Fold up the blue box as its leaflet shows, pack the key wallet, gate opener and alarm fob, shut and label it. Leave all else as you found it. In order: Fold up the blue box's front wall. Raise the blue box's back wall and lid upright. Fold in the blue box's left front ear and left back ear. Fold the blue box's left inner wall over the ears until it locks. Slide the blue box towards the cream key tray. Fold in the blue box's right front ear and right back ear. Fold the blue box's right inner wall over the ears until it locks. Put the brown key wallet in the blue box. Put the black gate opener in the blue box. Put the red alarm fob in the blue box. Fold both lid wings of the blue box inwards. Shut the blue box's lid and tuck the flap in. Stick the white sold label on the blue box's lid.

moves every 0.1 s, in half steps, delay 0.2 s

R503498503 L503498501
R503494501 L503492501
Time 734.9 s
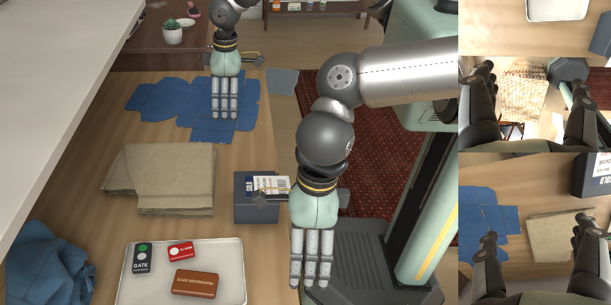C540 R494628459500600500492501400126t500425645i523574647m500574647r477574647e552543509 L528633346501600500508500600126t500576645i523426647m500426647r477426647e600537336

R503482501e498486494 L503480501e496484500
R503466503e498468496 L502466504e494466501
R503454503e500460496 L503454503e494456502
R503448503e501460493 L503448503e497456503
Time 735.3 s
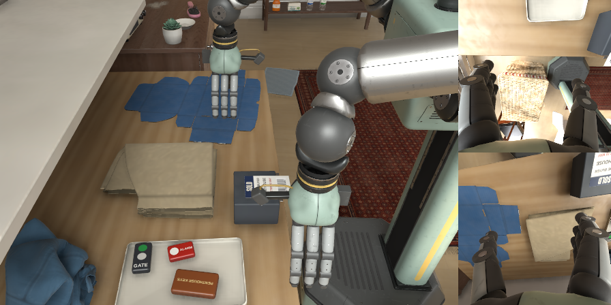C540 R494625459500600501492501400126t500425645i523574647m500574647r477574647e553541509 L528630346501600500508500600126t500576645i523426647m500426647r477426647e600536336

R503450501e501462493 L503450501e496458502
R503456501e499462494 L503454501e496458502
R503458501e499462494 L503458501e494458501
R503458503e498462494 L502458504e494460501
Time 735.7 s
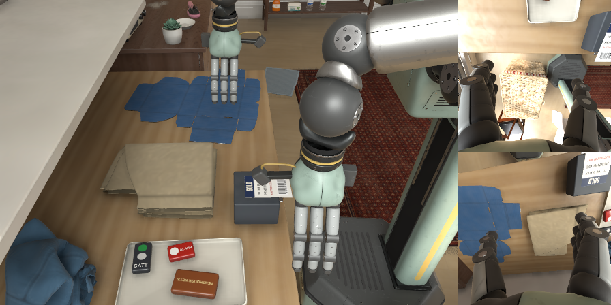C540 R494613459500600500492500400126t500425645i523574647m500574647r477574647e553529509 L528618346501600500508500600126t500576645i523426647m500426647r477426647e601524337

R503460503e498462496 L503458503e494460501
R503466503e497464497 L503464501e493462499
R502478504e495476498 L503478501e492474497
hold
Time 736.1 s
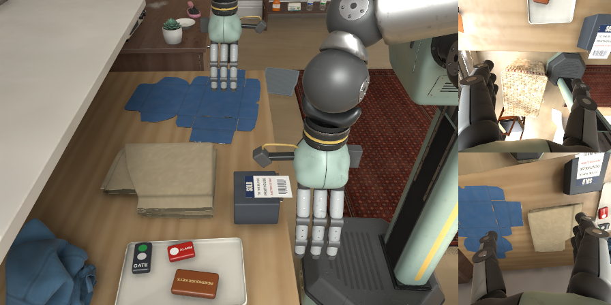C540 R494605459500600501492501400126t500425645i523574647m500574647r477574647e553520509 L528609346501600500508500600126t500576645i523426647m500426647r477426647e600515337

R503500501
hold
hold
L503496503
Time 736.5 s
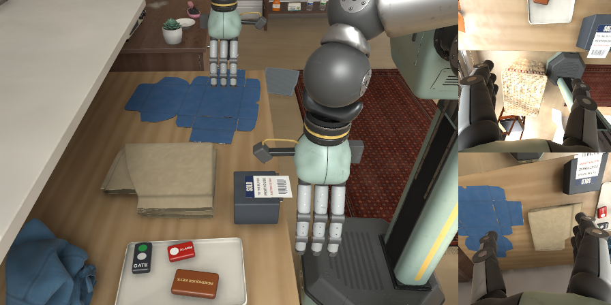C540 R494604459500600501492501400126t500425645i523574647m500574647r477574647e552519509 L528609346501600500508500600126t500576645i523426647m500426647r477426647e600514336

B500497501
B498488502
B496475504
B495462507
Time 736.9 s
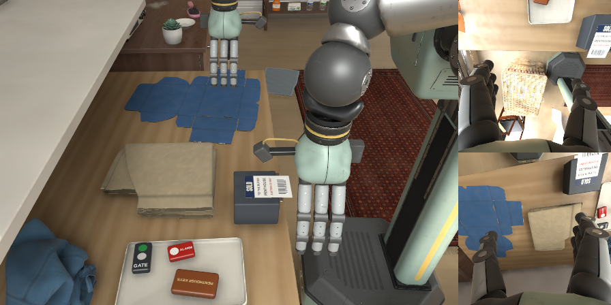C540 R495604460500600501493501400126t500425645i523574647m500574647r477574647e553519511 L529609347501600500507500600126t500576645i523426647m500426647r477426647e601514338

B494451509
B493443510
B492440510
B493437514
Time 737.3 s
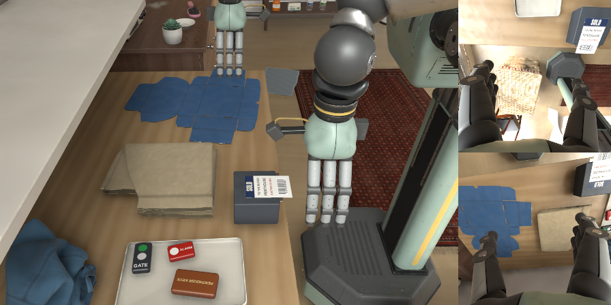C540 R498604474500600501494501400126t500425645i523574647m500574647r477574647e555519524 L535609362501600500506500600126t500576645i523426647m500426647r477426647e606513351

B493440512
B493445509
B494454507
R502512499 B495464506
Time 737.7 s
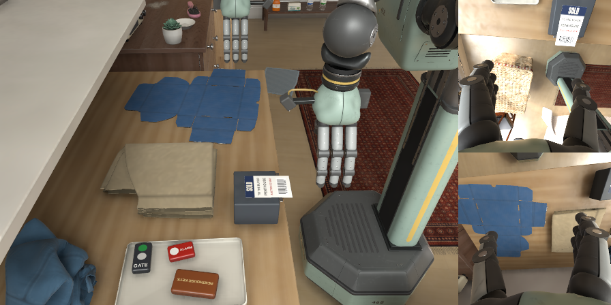C540 R504602499500600500499500400126t500425645i523574647m500574647r477574647e559517558 L545608388500600499502501600126t500576645i523426647m500426647r477426647e621513382

B497477504
B500491502
hold
hold
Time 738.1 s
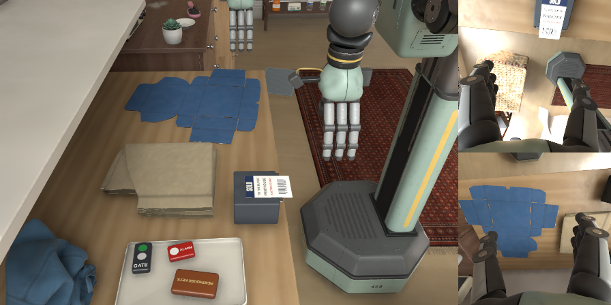C540 R505604508500600500500500400126t500425645i523574647m500574647r477574647e560517567 L547609397501600500500500600126t500576645i523426647m500426647r477426647e623513393

hold
hold
hold
hold
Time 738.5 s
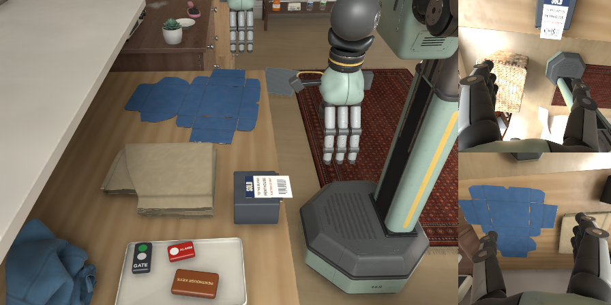C540 R505603507500600501500501400126t500425645i523574647m500574647r477574647e560517567 L547609396501600500500500600126t500576645i523426647m500426647r477426647e623513393

R506506504
hold
hold
R507502506 L505500502
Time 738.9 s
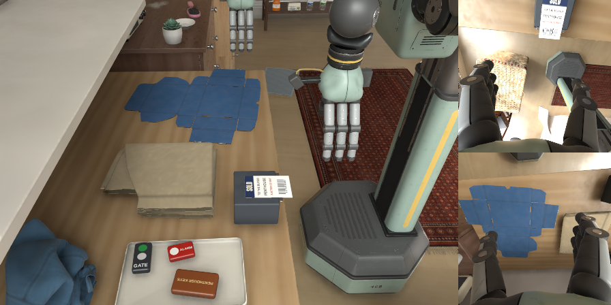C540 R505604507500600500500500400126t500425645i523574647m500574647r477574647e560517568 L547609397501600500500500600126t500576645i523426647m500426647r477426647e623513393

hold
L506502504501496502500
L507506501501492502500
L510510498503488503500
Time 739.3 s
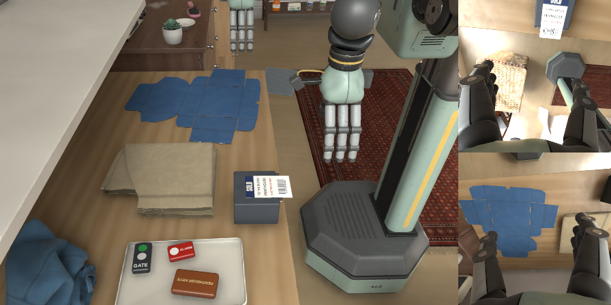C540 R505603507500600500500500400126t500425645i523574647m500574647r477574647e560517568 L547609396501600500500500600126t500576645i523426647m500426647r477426647e623513393

L511514495506484504500
L512518497506480504500
L513522499508476503500
L513526501510474504500
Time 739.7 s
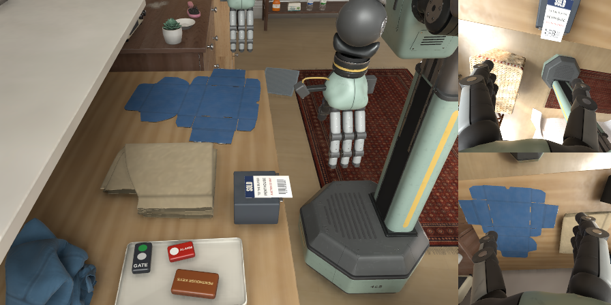C540 R505603507500600500500500400126t500425645i523574647m500574647r477574647e560517568 L549612395498600503489497599126t500576645i523426647m500426647r477426647e626516390

L512532503510472504500
L511540511513468505500
L510542518517466504500e494566466
L507546525518466501500e489576463
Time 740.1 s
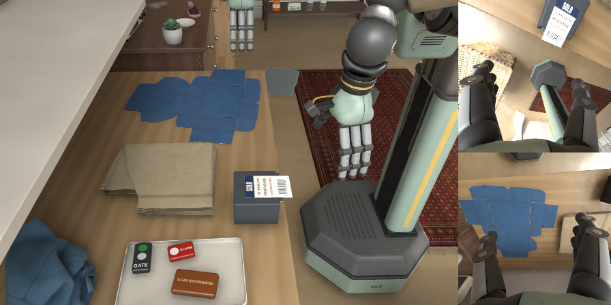C540 R505603507500600500500500400126t500425645i523574647m500574647r477574647e560517568 L550618395494599510469489594126t500576645i523426647m500426647r477426647e631524385

L500550535518466501500e481578467
L494554548520464500500e477590466
L488554559522466500500e471600469
L483554572523468497500e460612472
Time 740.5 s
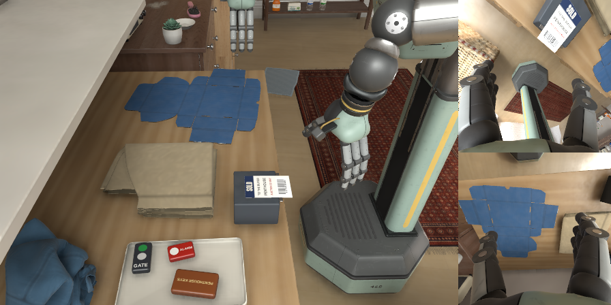C540 R505603507500600500500500400126t500425645i523574647m500574647r477574647e560517568 L550629401488597521446476580126t500576645i523426647m500426647r477426647e634537379

L477550584524468494500e449614478
L471544599524470494500e441612484
L468536609521476493500
L467528621521478493500e420604501
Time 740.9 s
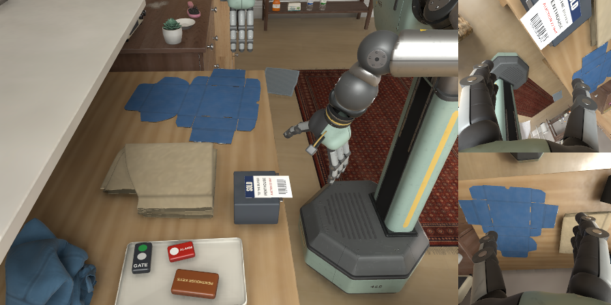C540 R505603507500600500500500400126t500425645i523574647m500574647r477574647e560517568 L545640418484592535427465559126t500576645i523426647m500426647r477426647e630555374

L470520628518480492500e411590512
L470508634516482491500e405572521
L472500643513486490500e393560530
L479494639511488489500e393546539
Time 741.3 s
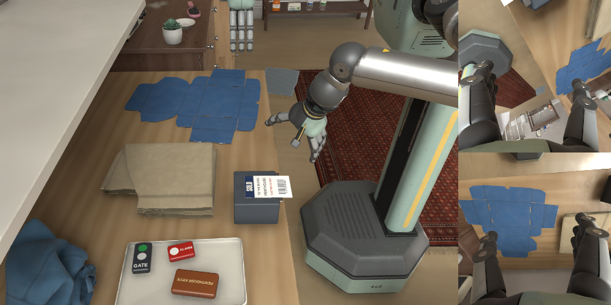C540 R505603507500600500500500400126t500425645i523574647m500574647r477574647e560517568 L536646448483587547415463538126t500576645i523426647m500426647r477426647e611577375

L486490636507490491500e395526545
L493486636503490492500e397508548
L501482624499492494500e403492552
L507480614497492497500e411480555
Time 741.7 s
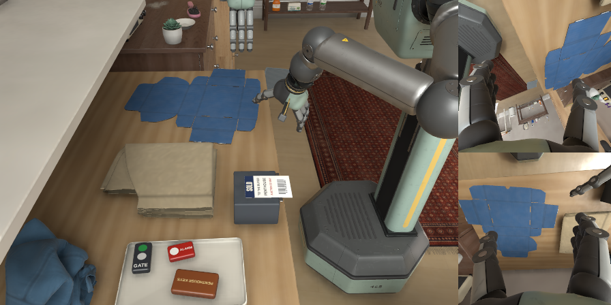C540 R505603507500600500500500400126t500425645i523574647m500574647r477574647e560517568 L532645474485585550411467530126t500576645i523426647m500426647r477426647e593583382

R507504506 L512482604493492499500e417468559
L514486590491492499500e426458562
L515488576490492502500e437448562
L514490564487490505500e446444562
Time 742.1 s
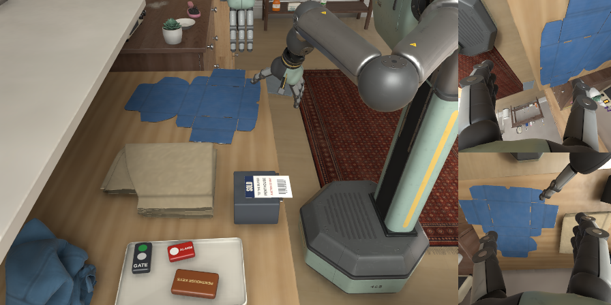C540 R505603507500600500500500400126t500425645i523574647m500574647r477574647e560517568 L533641497484588546408470526126t500576645i523426647m500426647r477426647e571578396

L515492550485490506500e457440562
L512494538484488509500e467436555
L507496525486488513500e479440548
L503496516487488514500e488440542
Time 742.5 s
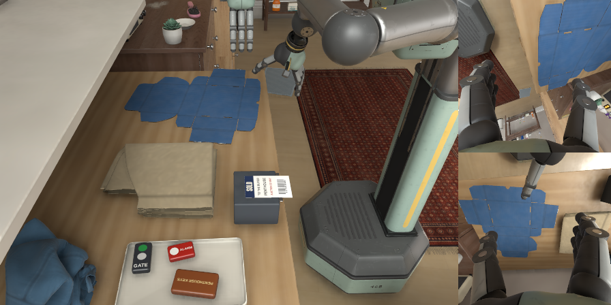C540 R505603507500600500500500400126t500425645i523574647m500574647r477574647e560517567 L535639510476591534408468521126t500576645i523426647m500426647r477426647e554559418

L499496509487488514500e494444537
L496494502487488514500e500448535
L492494497488488514500e505452528
L491494493491490515500e510458518
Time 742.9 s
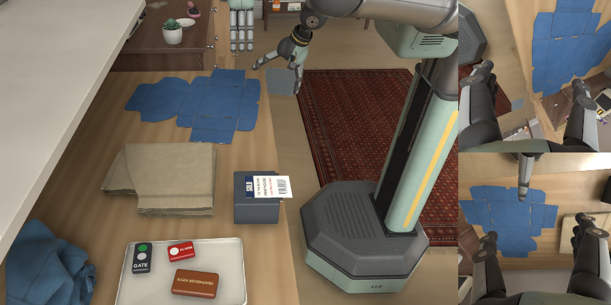C540 R505603507500600500500500400126t500425645i523574647m500574647r477574647e560517567 L534638511464590523410460517126t500576645i523426647m500426647r477426647e550547429

L490492491491490515500e510462513
L490490491493490514500e509472507
L490490491493492514500e510478502
L492492492494494511500e509484496
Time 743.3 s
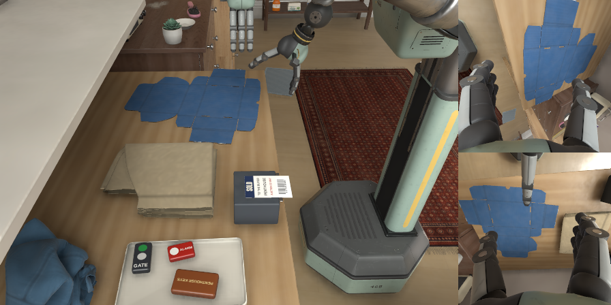C540 R505603507500600500500500400126t500425645i523574647m500574647r477574647e560517567 L531636509453587514414451513126t500576645i523426647m500426647r477426647e551534442

L495494493495494509500e506490489
L496494495496496506500e503498481
L499496498497498503500
L501498502
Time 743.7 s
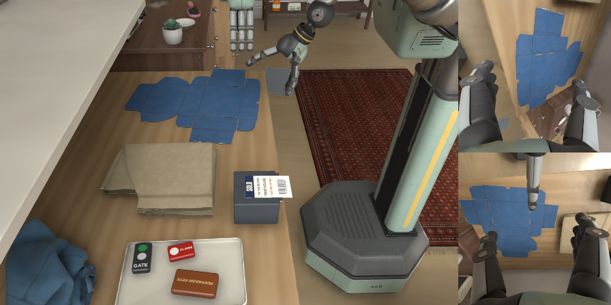C540 R505603507500600500500500400126t500425645i523574647m500574647r477574647e560517567 L528634506445583508417445511126t500576645i523426647m500426647r477426647e554526450

hold
hold
hold
R506524519500484500500 L519532505t500497500i500503500m500503500r500503500
R507546532500468500500 L535566505500498500500t500493500i500507500m500507500r500507500e472554505
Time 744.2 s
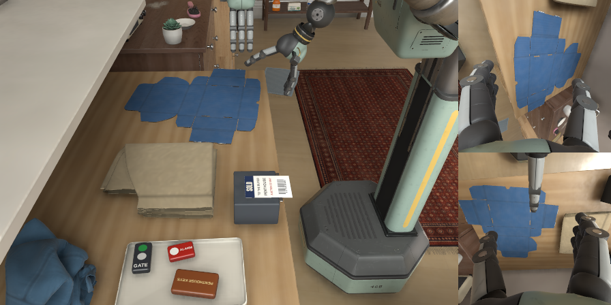C540 R505603507500600500500500400126t500425645i523574647m500574647r477574647e560517567 L527634505445583507418444511126t500576645i523426647m500426647r477426647e554526450

R508558540500462500500 L541580504t500490500i500509500m500509500r500509500e469564513
R506556539500462500500 L541578504t500489500i500510500m500510500r500510500e470568511
R507556536500462500500 L542578502t500490500i500510500m500510500r500510500e473572507
R508552534500464500500 L541570500t500492500i500511500m500511500r500511500
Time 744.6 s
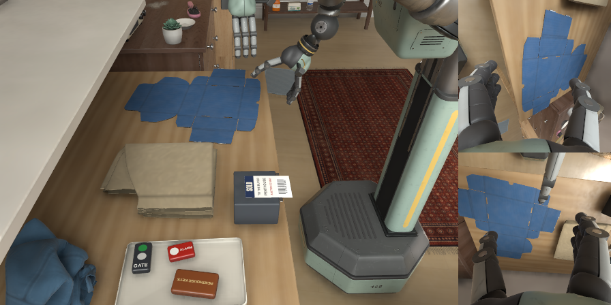C540 R506611512500600500519500402126t500425645i523574647m500574647r477574647e558518572 L532645505445583507418444510119t500569645i523433647m500433647r477433647e550533458

R509554535500464500500 L529544501t500494500i500511500m500511500r500511500
R507552536498462501500 Lt500495500i500511500m500511500r500511500
R507554536500462500500 Lt500494500i500511500m500511500r500511500
R507552536500464500500 Lt500493500i500511500m500511500r500511500
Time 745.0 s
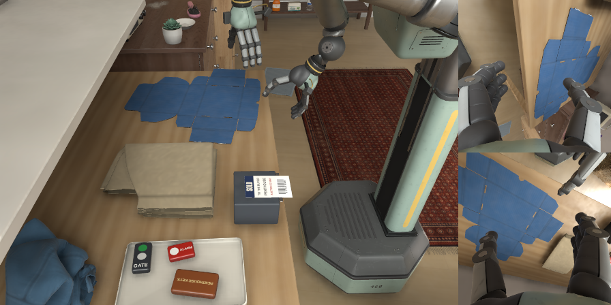C540 R506622519500600500546500411126t500425645i523574647m500574647r477574647e556521578 L539659505445583507418444510096t500559646i523445647m500445647r477445647e546545468

R507554536500464500500e472548497 Lt500492499i500511500m500511500r500511500
R507554536500464500500e468558503 Lt500491499i500512500m500512500r500512500
R507554536500462500500e472556501 Lt500490500i500512500m500512500r500512500
R507552536501462502500e475552498 Lt500490500i500505500m500505500r500505500
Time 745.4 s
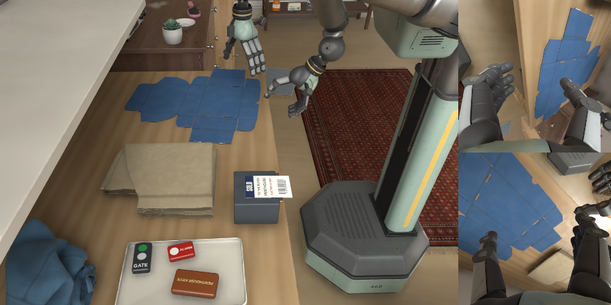C540 R507634526500600500569500428126t500425645i523574647m500574647r477574647e554526583 L539659505445583507418444510077t500553646i523458647m500458647r477458647e546545467

R507552536501462502500e477552497 Lt500490500i500505500m500505500r500505500
R506552534500464500500e477554497 Lt500490500
R506552534500464500500e479554496 Lt500489500
R506554534500462500500e481552497 Lt500497499i500503499m500503499r500503499
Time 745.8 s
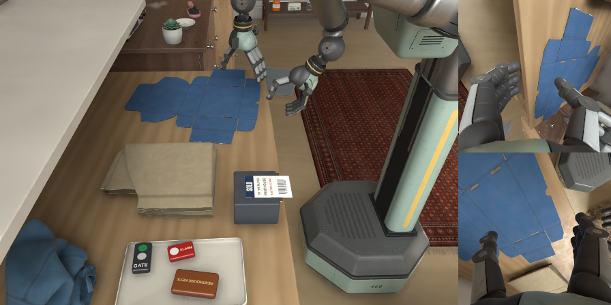C540 R508645533500600500587500451126t500425645i523574647m500574647r477574647e550535590 L539659505445583507418444510058t500543645i523467647m500467647r477467647e546545467

R507554536500464500500e482552494 Lt500489497i500507498m500507498r500507498
R505548533501466502500e484554498 Lt500498500i500500499m500500499r500500499
R505530522501478502500e487540490 Lt500496500i500501500m500501500r500501500
R504510509e489524479 Lt500500501i500497501m500497501r500497501
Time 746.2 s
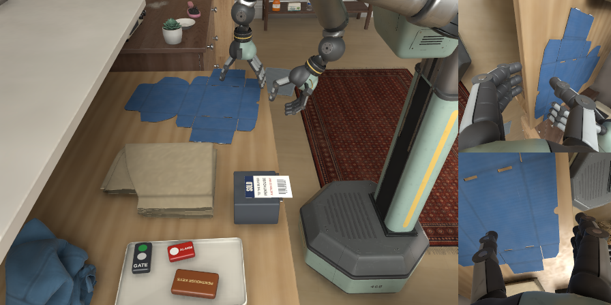C540 R508657540500600500597500478126t500425645i523574647m500574647r477574647e548543596 L539659505445583507418444510045t500534645i523472646m500472646r477472646e546545467

Re489514470 Li500498501m500498501r500498501
L508502503
R503506503
R503530503 L507510506
